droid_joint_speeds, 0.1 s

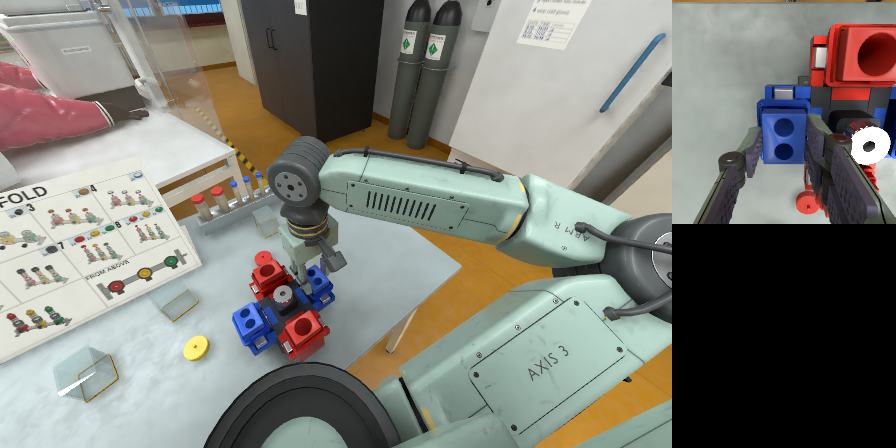R joints 88 106 -67 140 118 -91 36, 497 -59 129, 0 0 -100, -34 94 0, 38. Torso joints 617. Base. Head -17 46. Camera 233 -24 548, 67 -20 -72, -29 -96 0

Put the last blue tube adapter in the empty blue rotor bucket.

[-0.01, 0.00, -0.01, 0.00, 0.00, 0.00, 0.01, 0.56, -0.001, 0.000, 0.000, 0.00, 0.00, 0.00]
